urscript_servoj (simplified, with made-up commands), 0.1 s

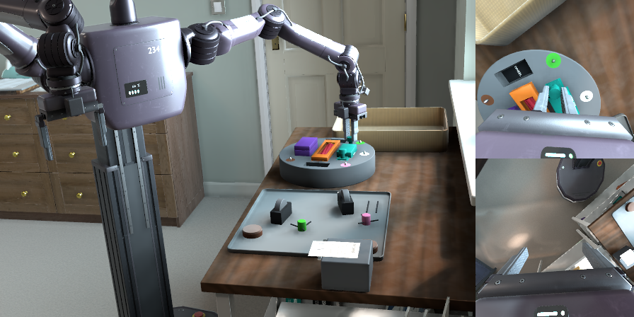R joints -10 134 22 118 -73 41 138, 399 -314 400, 0 0 -100, 0 100 0, 110. L joints 61 104 -101 65 -56 21 -30, 171 736 110, 0 0 -100, 100 3 0, 23. Torso joints 758. Base. Camera 1628 -736 778, -78 53 -33, 58 81 -9
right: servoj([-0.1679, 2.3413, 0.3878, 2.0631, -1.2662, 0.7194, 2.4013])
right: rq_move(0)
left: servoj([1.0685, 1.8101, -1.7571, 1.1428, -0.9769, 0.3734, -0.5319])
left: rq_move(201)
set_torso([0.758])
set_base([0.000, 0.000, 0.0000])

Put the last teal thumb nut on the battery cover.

right: servoj([-0.1681, 2.3409, 0.3880, 2.0636, -1.2658, 0.7191, 2.4022])
left: servoj([0.9829, 1.8049, -1.7130, 1.1522, -0.9411, 0.3959, -0.9639])
left: rq_move(255)
set_base([0.000, 0.000, -0.0001])
